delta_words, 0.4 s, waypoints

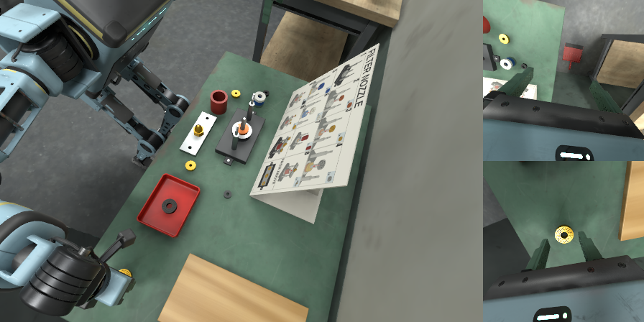R -211 612 -3, 1 100 0, 92 -1 -39, 56. L 145 454 743, 0 100 0, 43 0 90, 110. Base. Camera 650, 9 90 43, 99 -10 0

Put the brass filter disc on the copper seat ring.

R right 2 down 23 tipaway 0 L right 0 B499500500
